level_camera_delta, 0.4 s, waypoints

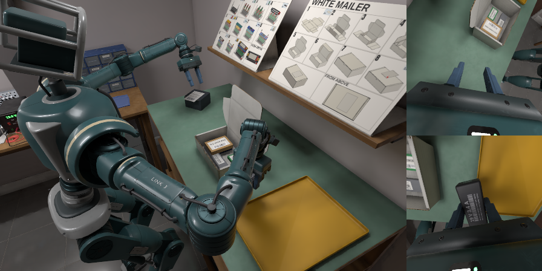R 111 584 501, 0 100 1, 68 0 -74, 43. L -69 465 1043, 28 84 -45, -76 -9 -64, 45. Base. Camera 703, -5 61 79, 100 8 0

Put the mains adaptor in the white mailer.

R468497571501446500490 L500499500 B500500500
